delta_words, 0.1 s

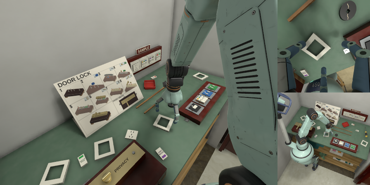R 130 477 457, -2 100 2, 96 2 -29, 108, tips 0 -62 147, 53 31 146, -54 31 147. Base. Camera 547, -4 60 80, 100 6 0

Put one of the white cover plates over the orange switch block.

R left 22 down 20 near 15 tipnear 1 cw 10 open 1t500500500i500500500m500500500 B500500500
